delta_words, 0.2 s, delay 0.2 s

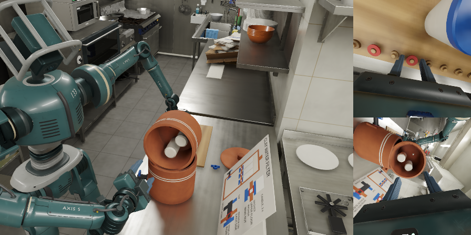R -75 611 684, 27 10 96, -53 -81 24, 60. L 6 892 1327, -1 100 2, -17 2 -99, 41. Base. Camera 919, 2 51 86, 100 -4 0

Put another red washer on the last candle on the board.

R right 0 L close 40 B500500500
